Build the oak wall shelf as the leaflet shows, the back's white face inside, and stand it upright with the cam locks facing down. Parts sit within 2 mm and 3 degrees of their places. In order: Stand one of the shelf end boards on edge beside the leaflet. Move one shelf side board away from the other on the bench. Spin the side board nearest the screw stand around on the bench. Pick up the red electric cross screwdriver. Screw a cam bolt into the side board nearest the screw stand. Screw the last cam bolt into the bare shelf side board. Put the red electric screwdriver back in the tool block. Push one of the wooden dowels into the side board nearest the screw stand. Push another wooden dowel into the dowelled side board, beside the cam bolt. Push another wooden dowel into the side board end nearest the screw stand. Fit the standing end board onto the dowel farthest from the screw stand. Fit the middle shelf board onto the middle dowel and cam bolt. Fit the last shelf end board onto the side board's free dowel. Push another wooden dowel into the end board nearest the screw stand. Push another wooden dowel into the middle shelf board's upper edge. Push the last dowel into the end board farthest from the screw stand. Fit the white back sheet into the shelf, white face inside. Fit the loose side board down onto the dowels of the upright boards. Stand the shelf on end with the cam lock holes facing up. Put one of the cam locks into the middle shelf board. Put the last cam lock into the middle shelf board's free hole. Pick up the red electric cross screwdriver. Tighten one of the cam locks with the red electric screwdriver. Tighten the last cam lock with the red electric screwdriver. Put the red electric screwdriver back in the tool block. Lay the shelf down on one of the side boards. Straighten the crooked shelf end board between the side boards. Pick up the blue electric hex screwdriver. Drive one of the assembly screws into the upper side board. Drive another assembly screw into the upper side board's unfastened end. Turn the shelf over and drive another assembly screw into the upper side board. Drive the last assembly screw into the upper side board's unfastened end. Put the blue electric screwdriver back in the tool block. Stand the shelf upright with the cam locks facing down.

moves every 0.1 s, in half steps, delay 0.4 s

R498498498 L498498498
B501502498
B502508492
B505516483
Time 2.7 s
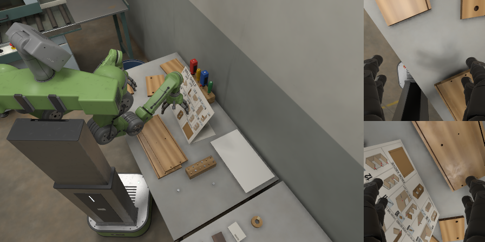C556 R485791469500600500400500503126t518426647i518574647m482574647r482426647e432754420 L401799522500600500600500497126t518574647i518426647m482426647r482574647e358751460

B507524473
B510531465
B512538458
B515545451
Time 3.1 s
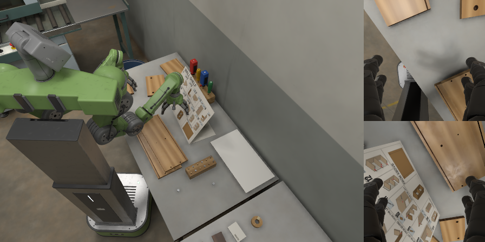C556 R485792468499600500400499504126t518426647i518574647m482574647r482426647e431754420 L402799523499600500600501496126t518574647i518426647m482426647r482574647e357751461

B517551445
B519555439
B521558434
B522562430
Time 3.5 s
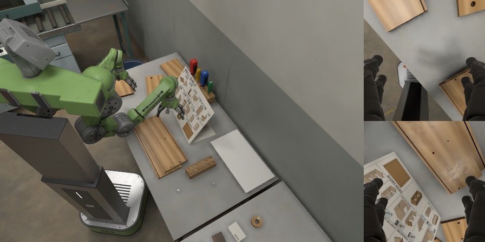C556 R478791461500600500401500515126t518426647i518574647m482574647r482426647e420754418 L401799524500600500599500485126t518574647i518426647m482426647r482574647e351751467

B523565428
B524567426
B524567425
B524567425
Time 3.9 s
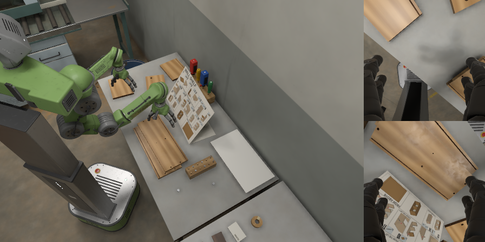C556 R464791450500600500406500533126t518426647i518574647m482574647r482426647e401754419 L401799527500600500594500466126t518574647i518426647m482426647r482574647e342751480

B524566426
B523564428
B521561432
B519557437
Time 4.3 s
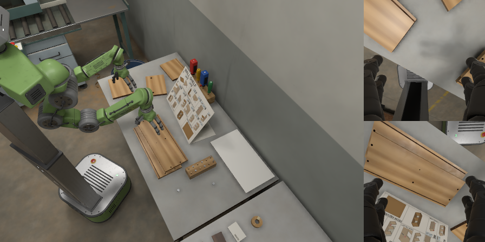C556 R446791442500600500415500553126t518426647i518574647m482574647r482426647e378754425 L402799530500600500584500446126t518574647i518426647m482426647r482574647e334751497

B518552442
B516547448
B514541454
B511535461
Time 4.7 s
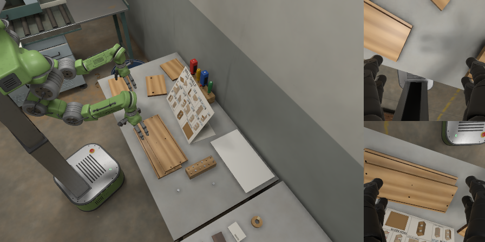C556 R428791437500600500429500570126t518426647i518574647m482574647r482426647e358754436 L403799533500600500571500430126t518574647i518426647m482426647r482574647e330751515

B509527469
B506520478
B503512487
hold
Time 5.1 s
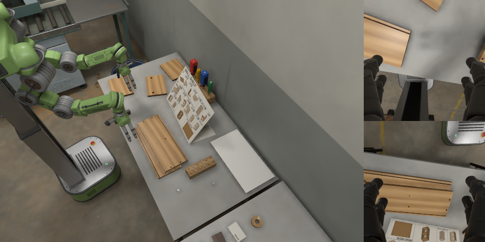C556 R415791437500600500440500580126t518426647i518574647m482574647r482426647e344754446 L405799535500600500560500420126t518574647i518426647m482426647r482574647e329751529

hold
hold
hold
hold
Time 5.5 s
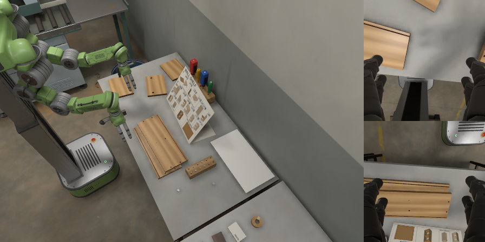C556 R410791437500600500445500583126t518426647i518574647m482574647r482426647e339754451 L405799536500600500555500417126t518574647i518426647m482426647r482574647e330751535

hold
hold
hold
hold
